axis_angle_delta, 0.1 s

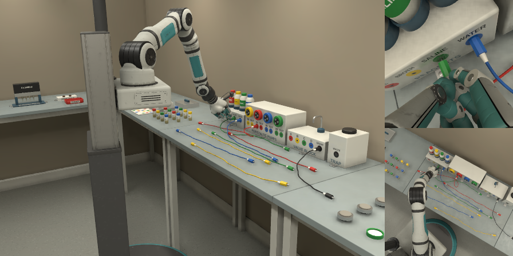R 599 440 57, 65 18 -74, -70 -24 -67, 19, tips 0 30 93, 9 1 147, -4 -8 130, 7 -12 112, -9 1 147. Base. Camera -124 -1477 578, 25 93 -27, 96 -27 -3

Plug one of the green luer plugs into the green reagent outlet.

position: 0.5 0.1 0.1; rotation: 0.26 -0.97 0.00 8.4; gripper: 2.4; thumb: 0.0 -0.2 0.6; index: -0.5 -0.4 -0.2; middle: -0.5 -0.4 -0.6; ring: 0.4 -0.2 -0.7; little: 0.4 -0.2 -0.2
base: 0.0 0.0 0.0
